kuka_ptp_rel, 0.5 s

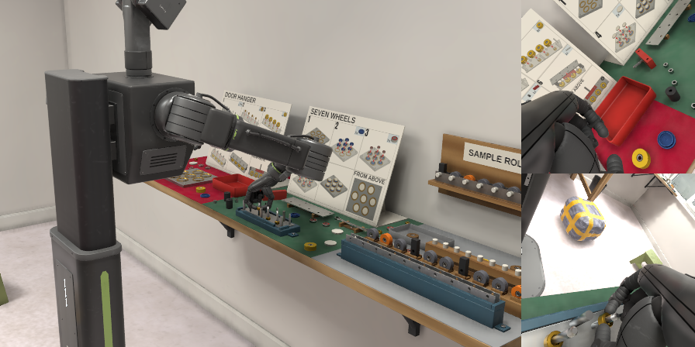R joints 68 20 -89 83 106 -67 -76, 429 26 36, 1 1 -100, -64 77 0, 5, tips 15 26 90, 16 49 91, 5 37 56, -8 34 50, -18 33 46. L joints 105 102 -114 126 76 -48 10, 404 379 150, 0 -1 -100, -95 30 0, 12, tips 14 -22 91, 14 -56 91, 6 -37 62, -8 -34 56, -19 -34 49. Torso joints 721. Base. Camera -625 -1411 640, 57 78 -27, 81 -59 1

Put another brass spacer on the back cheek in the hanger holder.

R: PTP_REL {A1 -0.60, A2 -0.35, A3 -0.10, A4 -0.95, A5 -0.23, A6 0.21, A7 -0.74}
R: GRIP(0.0)
L: GRIP(12.6)
